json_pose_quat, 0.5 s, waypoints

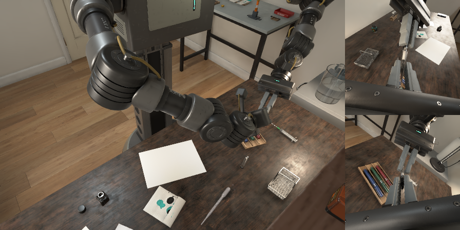R 519 73 177, -28 85 -45, 59 52 61, 9. L 499 130 158, 36 -82 -43, -93 -36 -10, 11. Base. Camera 823 -438 707, -60 37 -71, 52 85 0
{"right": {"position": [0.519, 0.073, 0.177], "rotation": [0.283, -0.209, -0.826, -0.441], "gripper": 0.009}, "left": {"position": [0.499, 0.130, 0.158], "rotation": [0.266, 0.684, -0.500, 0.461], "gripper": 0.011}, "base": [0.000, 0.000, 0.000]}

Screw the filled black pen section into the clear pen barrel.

{"right": {"position": [0.520, 0.073, 0.176], "rotation": [0.284, -0.211, -0.825, -0.441], "gripper": 0.000}, "left": {"position": [0.501, 0.124, 0.160], "rotation": [0.266, 0.689, -0.496, 0.457], "gripper": 0.000}, "base": [0.000, 0.000, 0.001]}
